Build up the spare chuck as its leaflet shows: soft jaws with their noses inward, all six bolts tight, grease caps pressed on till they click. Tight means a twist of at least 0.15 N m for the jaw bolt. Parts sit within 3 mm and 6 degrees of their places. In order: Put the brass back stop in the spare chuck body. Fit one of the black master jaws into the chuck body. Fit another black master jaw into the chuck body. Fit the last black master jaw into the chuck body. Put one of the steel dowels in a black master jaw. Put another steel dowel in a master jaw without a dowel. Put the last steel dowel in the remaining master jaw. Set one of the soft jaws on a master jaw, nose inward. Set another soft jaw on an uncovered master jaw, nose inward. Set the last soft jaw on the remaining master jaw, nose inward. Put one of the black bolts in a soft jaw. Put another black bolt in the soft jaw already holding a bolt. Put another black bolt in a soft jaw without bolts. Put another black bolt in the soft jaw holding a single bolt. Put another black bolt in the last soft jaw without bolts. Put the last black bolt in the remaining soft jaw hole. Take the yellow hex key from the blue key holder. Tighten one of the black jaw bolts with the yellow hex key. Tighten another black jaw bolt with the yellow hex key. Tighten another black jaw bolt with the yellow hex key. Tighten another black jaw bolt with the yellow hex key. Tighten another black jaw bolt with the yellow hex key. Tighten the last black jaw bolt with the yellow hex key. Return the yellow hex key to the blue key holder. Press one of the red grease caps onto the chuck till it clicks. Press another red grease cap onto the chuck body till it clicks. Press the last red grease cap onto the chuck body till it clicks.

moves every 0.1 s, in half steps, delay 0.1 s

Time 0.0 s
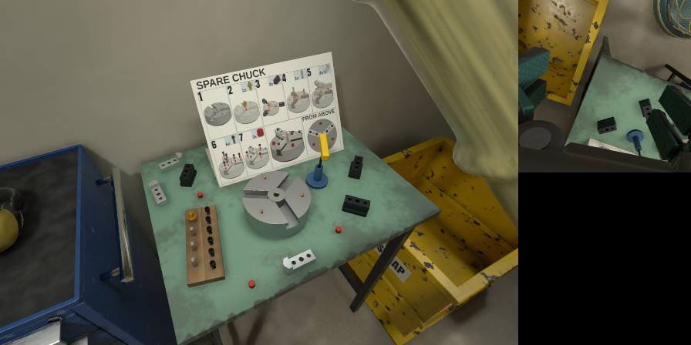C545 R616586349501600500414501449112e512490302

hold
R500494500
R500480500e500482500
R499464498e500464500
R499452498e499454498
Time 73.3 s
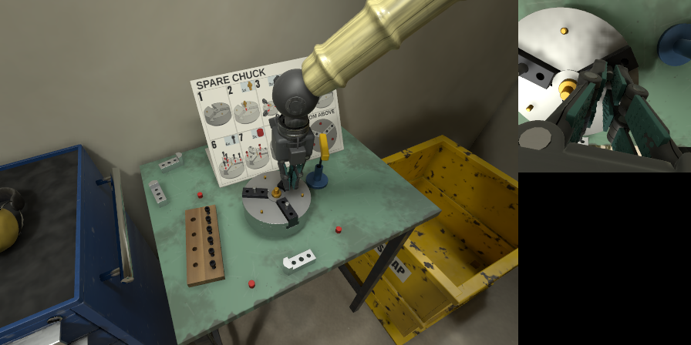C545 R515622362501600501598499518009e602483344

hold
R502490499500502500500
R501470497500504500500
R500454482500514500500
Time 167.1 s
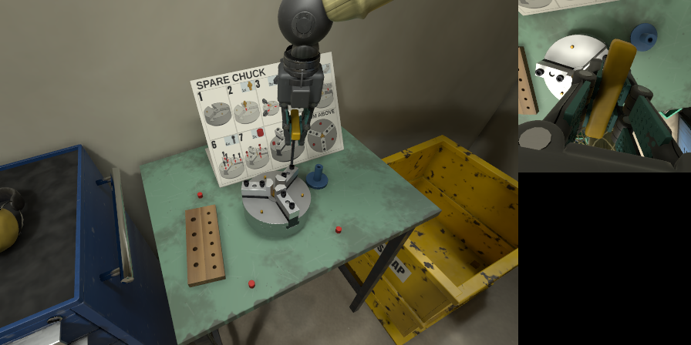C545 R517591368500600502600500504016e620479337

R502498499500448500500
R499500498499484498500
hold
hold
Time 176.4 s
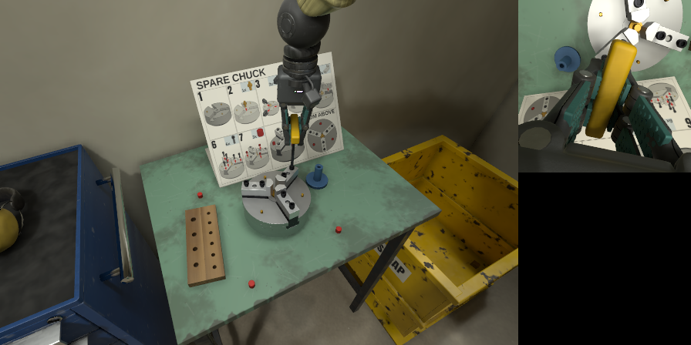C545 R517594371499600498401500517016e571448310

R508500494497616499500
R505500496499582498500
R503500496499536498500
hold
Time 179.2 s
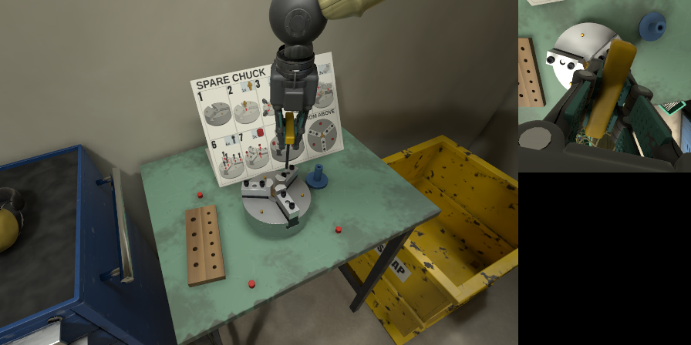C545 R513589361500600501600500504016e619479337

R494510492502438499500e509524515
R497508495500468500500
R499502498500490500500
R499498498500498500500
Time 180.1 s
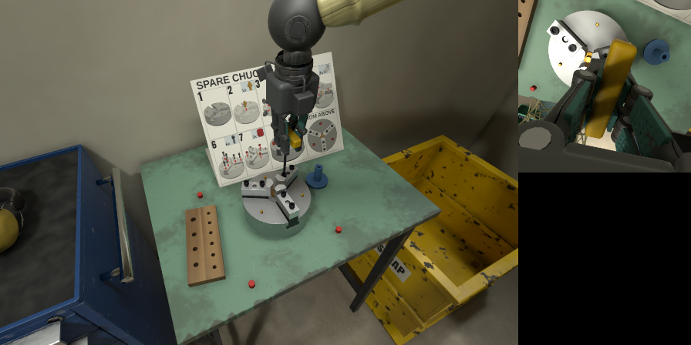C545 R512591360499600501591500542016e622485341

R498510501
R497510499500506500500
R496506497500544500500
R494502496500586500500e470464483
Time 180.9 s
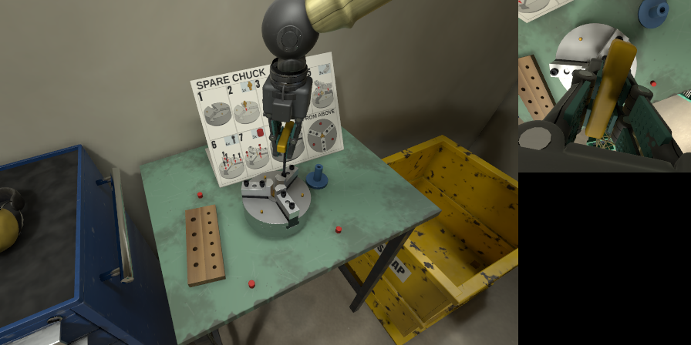C545 R510593360501600502592500461016e613476337

R495500503498614501500
R493500503498616501500e445452466
R495500504499616498500e442454465
R496500506498618501500
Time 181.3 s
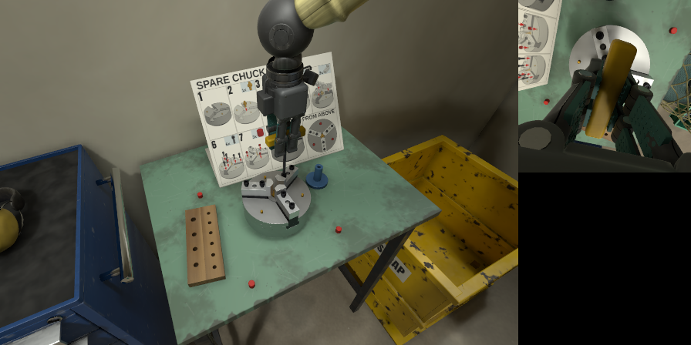C545 R509593361502600500530500405016e602465330

R499500507498618501500
R501500506500618500500
R503500505499618498500e429458452
R504500505499618498500
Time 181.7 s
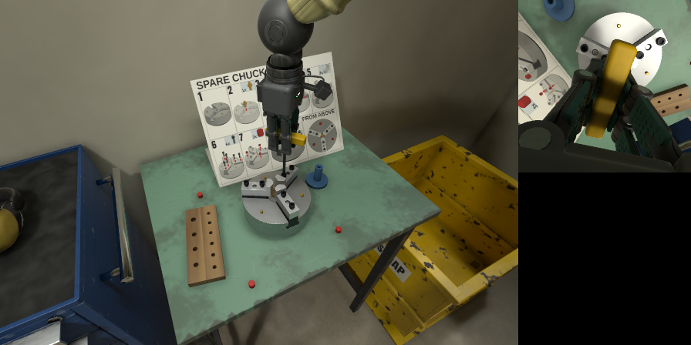C545 R509593363501600498445499417016e589456321

R506500504499618498500
R507500501499618498500e424470447
R508502498499616498500
R508502498499616498500
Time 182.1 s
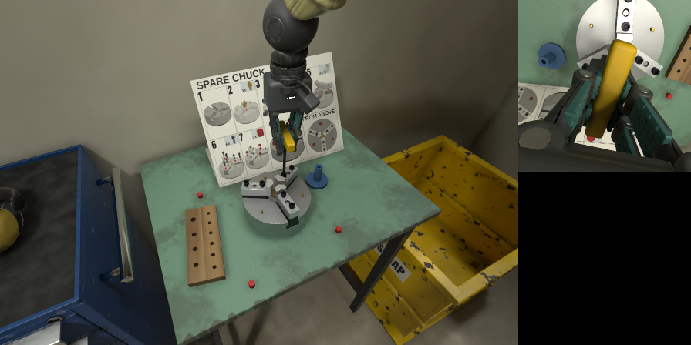C545 R511593364500600497400499491016e574448310

R509502496499618498500e418484443
R508502494499618498500e416488442
R507502492499618498500e410492440
R505502491499616498500e408498439
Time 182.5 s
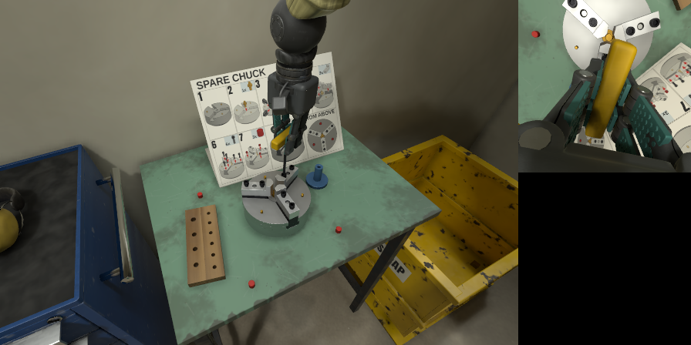C545 R513593363497600498431500572016e558444298

R504502489498616496500e403504439
R502502490498616496500e398512437
R501498493500586496500e421512449
R502488495500528496500
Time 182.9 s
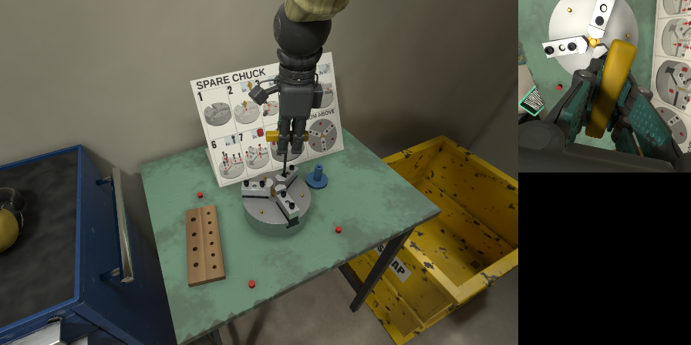C545 R513593362497600500510501600016e539444286

R502484499499468498500
R500490504499420498500
R497498508500392500500
R495500509500384500500
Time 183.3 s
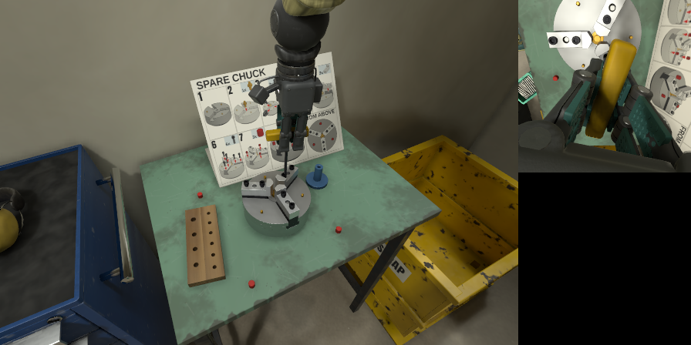C545 R513591362499600499477500597016e541443285

R494498505500384500500
R495498503500384500500e587506559
R492498502500384500500
R493500503500384500500
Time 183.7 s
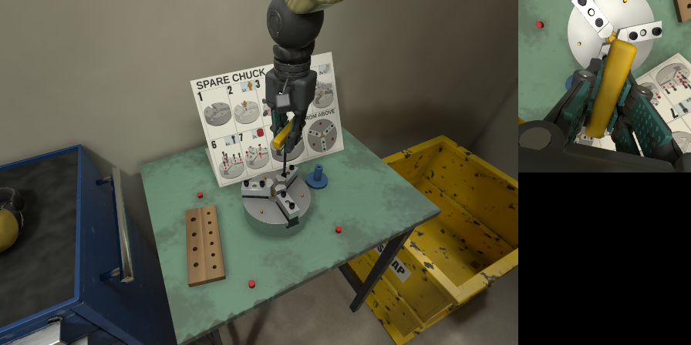C545 R512591363500600498410501543016e559443297

R494500501500386500500e580522558
R493498499500384500500
R494498496500384500500e576530555
R493498494500386500500
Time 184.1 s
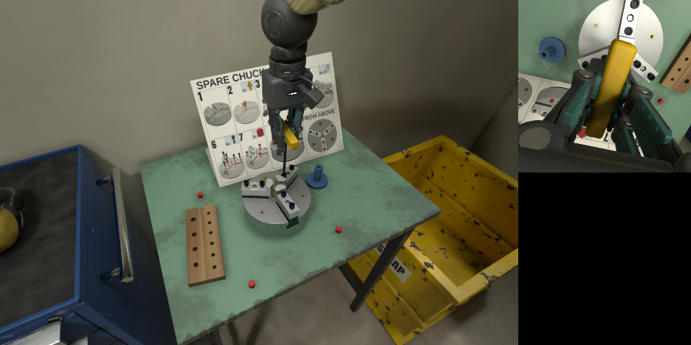C545 R510591363501600497409500458016e576448310

R495500494502386499500e570538551
R495498494502384499500e570542551
R497500495500384500500e566546551
R499500494500384500500
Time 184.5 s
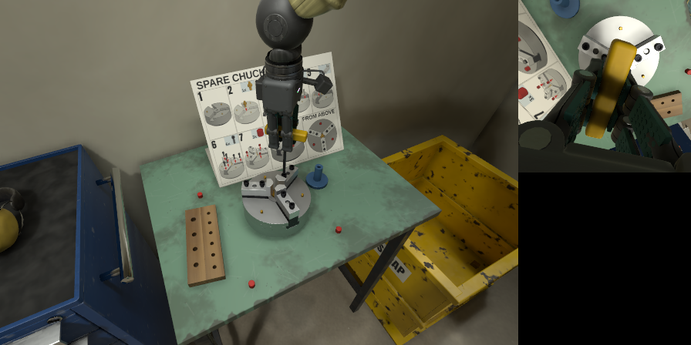C545 R509591362503600499474500404016e592456321

R501500493500384500500e562550544
R503498492502384499500
R504498494502384499500e555552538
R504500494500384500500
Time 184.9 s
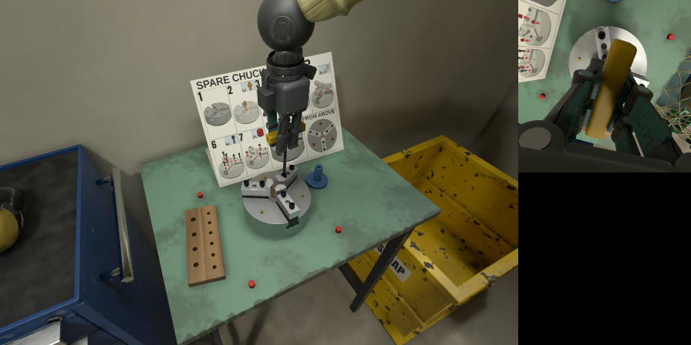C545 R510591361502600501557500418016e605466330

R505500496500386500500e549556534
R505500497502388499500
R505500497502390499500e540550525
R505500497499392498500
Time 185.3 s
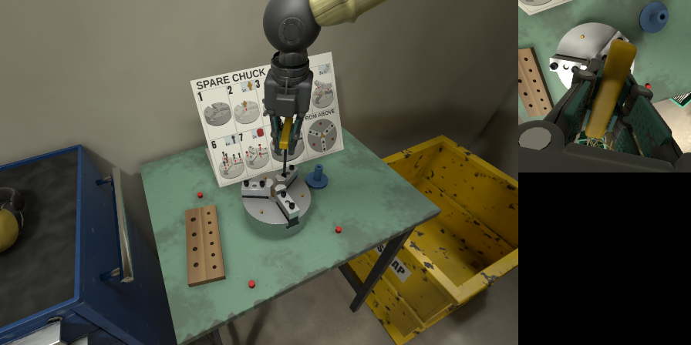C545 R511591360500600502600500490016e616477337

R504500500499408498500
R503500501500448500500e518524511
R499500498500484500500
hold
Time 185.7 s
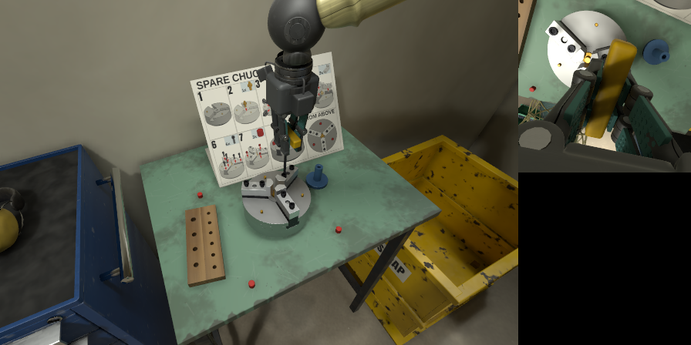C545 R512591360500600501591500542016e622485341

hold
hold
R502502499
R502506499
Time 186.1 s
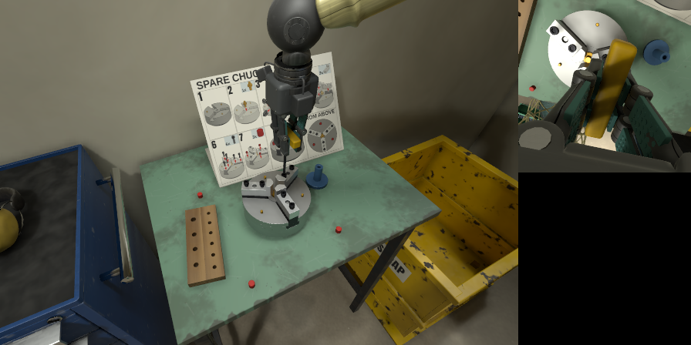C545 R512591360500600501591500542016e622486341

R499508498
R497510499500506500500
R496506500500544500500
R495504498500584500500e474468486
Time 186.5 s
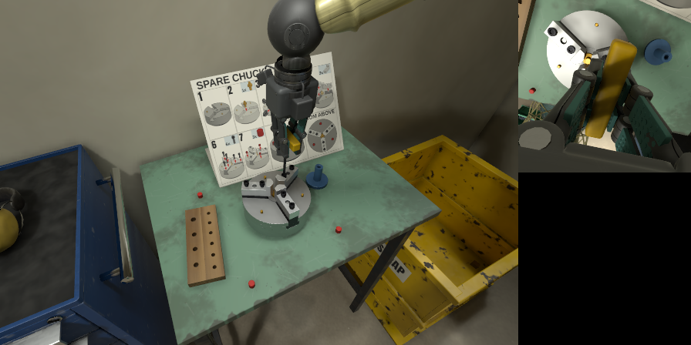C545 R512593360500600501593500537016e621486342

R492500497500604500500
R492500497500608500500
R493500499500610500500e458452476
R494500501500610500500
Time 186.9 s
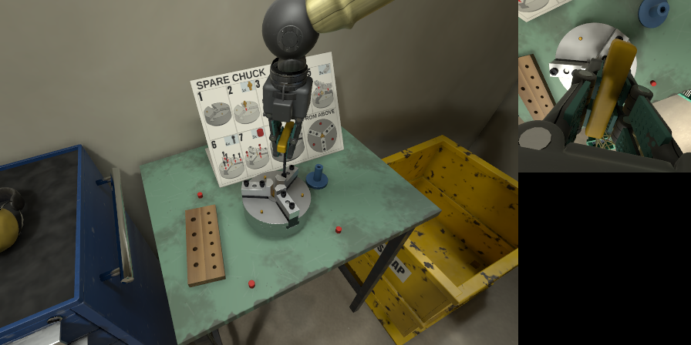C545 R510593360501600501592500461016e614477338

R495500503498612501500
R493500503498616501500e446450465
R495500504500618500500e443452463
R496500506500618500500
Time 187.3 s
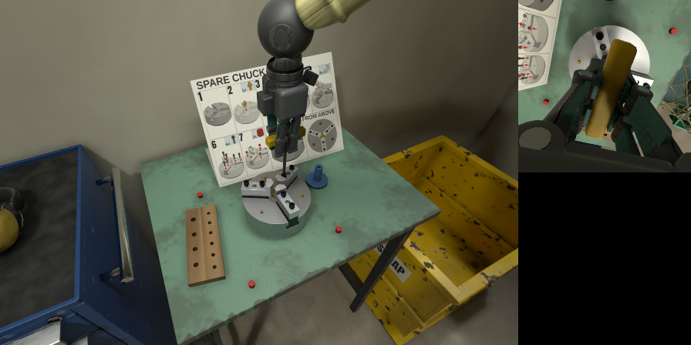C545 R509593361502600500531499405016e603467331

R499500507500618500500
R501500506500618500500
R503500505500618500500e433456452
R504500505500618500500
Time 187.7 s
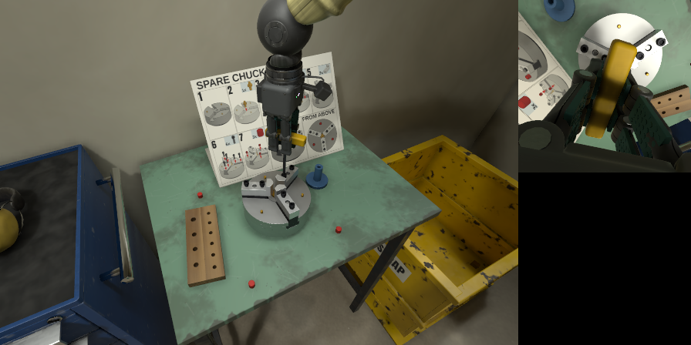C545 R510593363502600498445499416016e590456322

R506500504500618500500e427464448
R508500503499618498500
R507500501499618498500
R508502498499618498500e419476445
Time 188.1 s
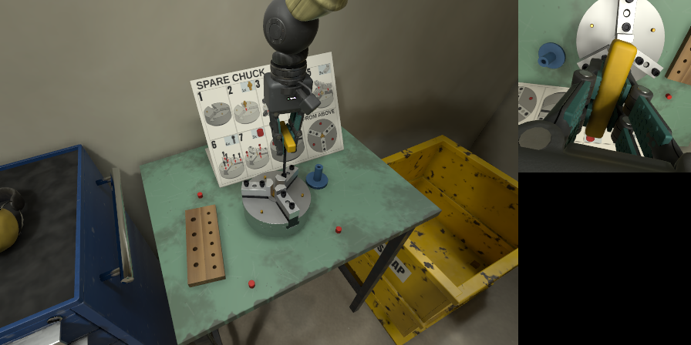C545 R511593364500600497400499491016e575449311

R507502497501616497500e419482445
R508502494501616497500
R507502492499618498500
R505502491499618498500
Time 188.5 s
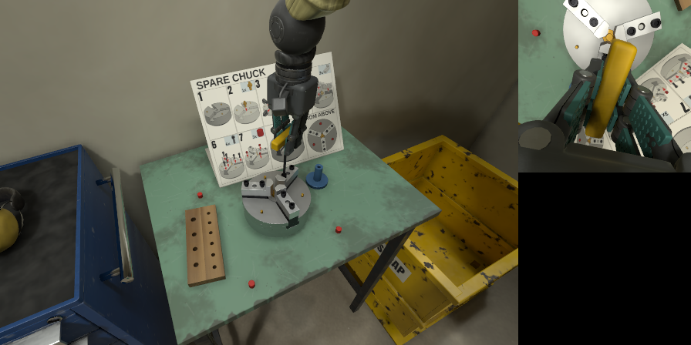C545 R512593363498600498430500571016e559444299

R504502489499618498500e403502439
R502502490500618496500e401508440
R501496493500586496500e423510450
R500488496500528496500
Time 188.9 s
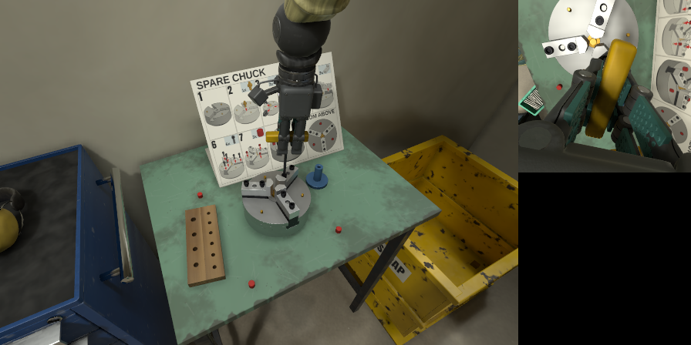C545 R513593362498600500510500600016e541444287

R502484499499468498500
R502490504499418498500
R497498508500392500500
R495500509500384500500
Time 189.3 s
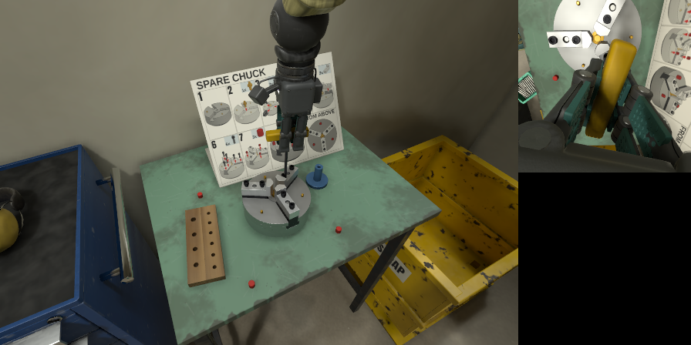C545 R513591362499600499476500597016e543443286

R494498505500384500500
R495498503500384500500e588508560
R495498503500386500500
R493500503500384500500
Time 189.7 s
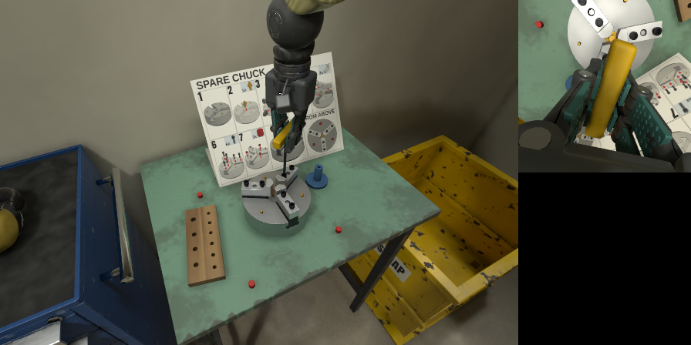C545 R512591363500600498410501543016e561444299

R491500500500384500500e578524558
R490498498500384500500e577528557
R494498496502386499500e574532554
R496500495502386499500
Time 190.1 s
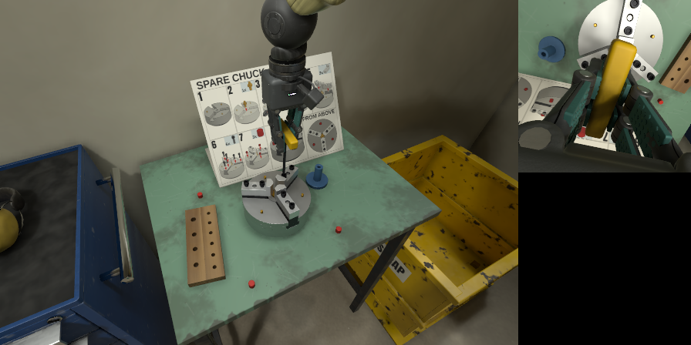C545 R510591363501600498409500458016e578448311

R496500495500384500500
R495498494500384500500e568546552
R497498493502384499500e565548549
R498500492502384499500e561550546
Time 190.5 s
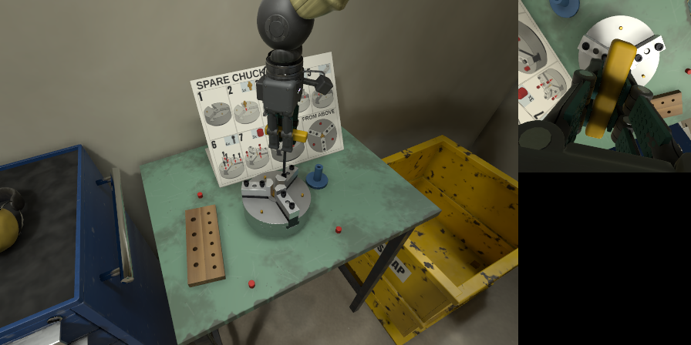C545 R509591362502600499473500404016e593457322

R500500491499384498500e559552545
R503500492499384498500e556552540
R504500494500386500500
R505500496500388500500e551552534
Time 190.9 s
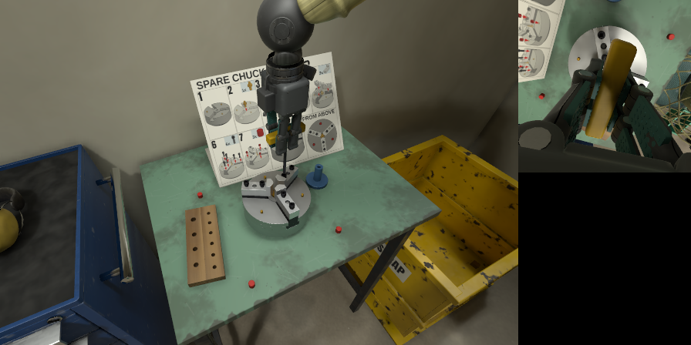C545 R510591361502600500557499418016e606468332

R505498496502388499500
R505500497502390499500e544550528
R505500497500392500500
R506500499500392500500
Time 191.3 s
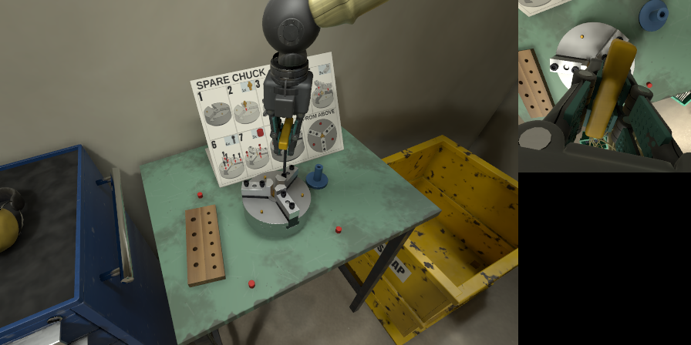C545 R511591360501600502599499488016e616478338

R504500500502404499500e531542519
R502498499502442499500
hold
hold
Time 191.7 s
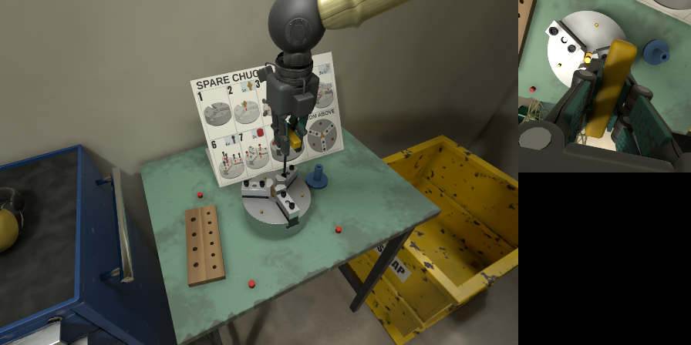C545 R512591360499600502591500542016e622487342

R499500498500500500500
hold
hold
R498502501
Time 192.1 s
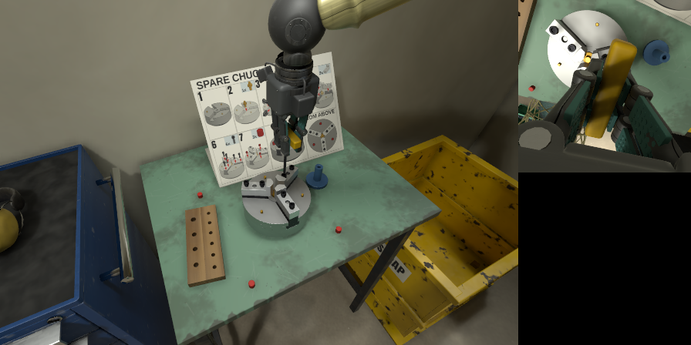C545 R512591360499600501590500543016e623487342

R497506499
R499510498
R499510498500510500500
R497506499500546500500
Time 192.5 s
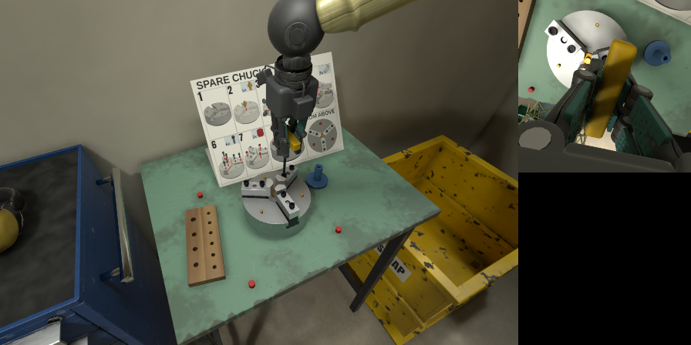C545 R512593360499600501591500542016e622487342

R495502498500584500500
R492500497500602500500e466460483
R492500497500606500500
R494500501500608500500
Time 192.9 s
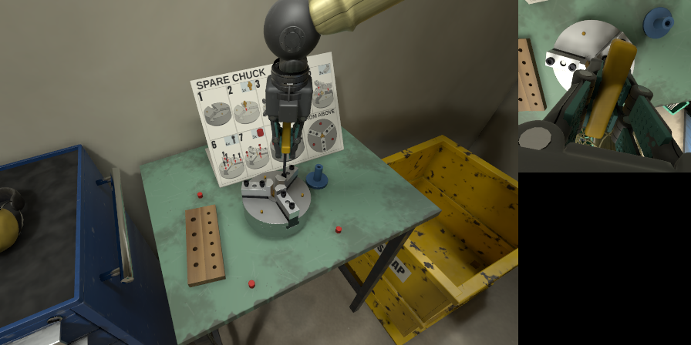C545 R511594360501600502598500481016e617481340

R492500502498610501500e457454474
R493500503500614500500e454454473
R493500503500616500500
R495500504501618502500
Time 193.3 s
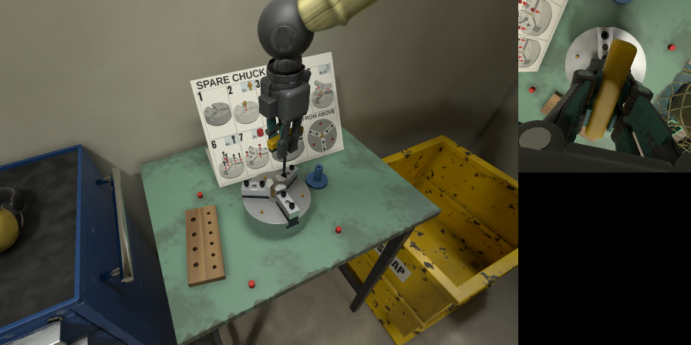C545 R510594361502600501551499414016e607471334

R496500506501618502500
R499500507500618500500e444456460
R499500507500618500500
R503500507501618502500
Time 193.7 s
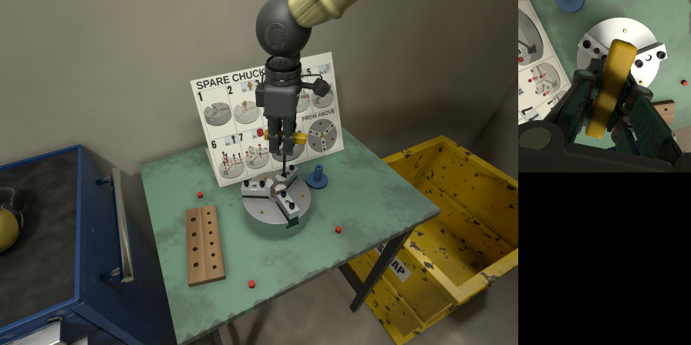C545 R509594362503600499465500406016e595460326

R504500505500616500500
R506500504502618499500e427460448
R506500504500618500500
R507502501500618500500
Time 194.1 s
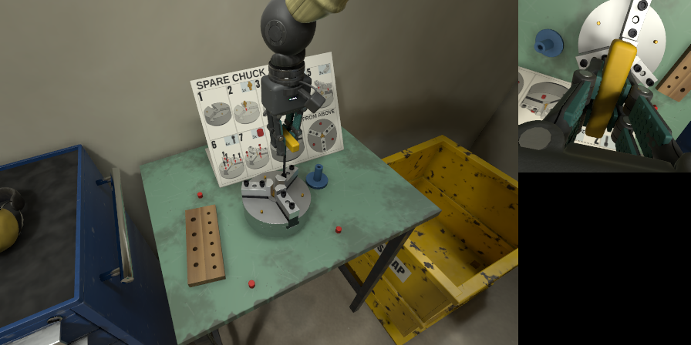C545 R510594364501600498405500469016e581451315

R508502498499618498500
R507502497501618497500
R508502494501616497500e416484442
R507502492499618498500e418490443
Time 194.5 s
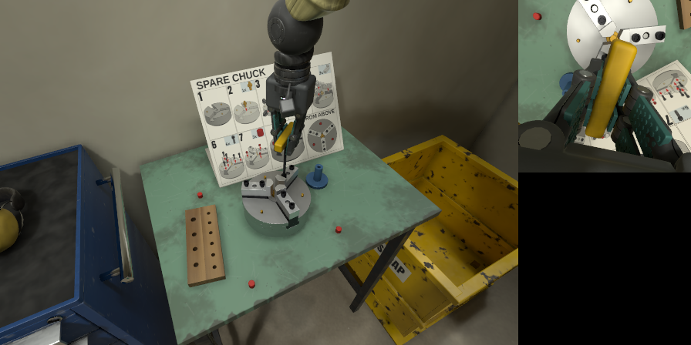C545 R512594364499600498416500555016e564445303

R507502492500618500500
R505502491499616498500
R502502490500618496500
R500498491500586496500e421508449
